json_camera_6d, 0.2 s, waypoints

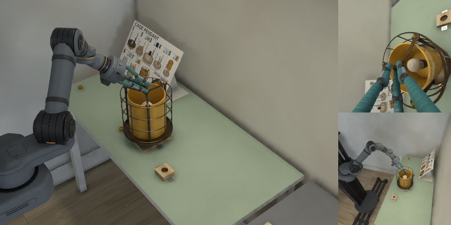R -98 -108 1804, 75 38 55, -11 88 -47, 19. Base. Camera 1333, -1 -78 -63
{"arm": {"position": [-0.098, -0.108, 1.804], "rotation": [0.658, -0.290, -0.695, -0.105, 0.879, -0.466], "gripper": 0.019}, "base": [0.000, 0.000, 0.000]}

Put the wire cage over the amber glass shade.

{"arm": {"position": [-0.098, -0.104, 1.807], "rotation": [0.661, -0.282, -0.695, -0.113, 0.879, -0.463], "gripper": 0.033}, "base": [0.000, 0.000, 0.000]}
